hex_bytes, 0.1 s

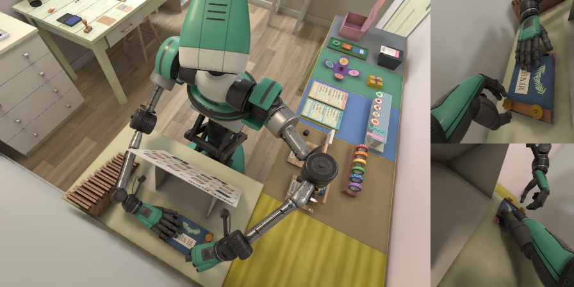R -162 965 164, 35 92 -15, 82 -38 -43, 29, tips 55 104 75, 27 143 97, 4 153 102, -18 145 98, -40 123 85. L -5 872 34, -4 100 -6, 98 5 20, 31, tips 15 -24 124, 24 -70 126, 6 -70 125, -10 -40 66, -22 -39 59. Base. Camera 1739, 5 87 49, 100 -5 0

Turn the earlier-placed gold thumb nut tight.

800800800800800800D918008008008008008008008008008008008008008008007FE800854800800800ADC800800800800800800800800800800800800800800800800800800
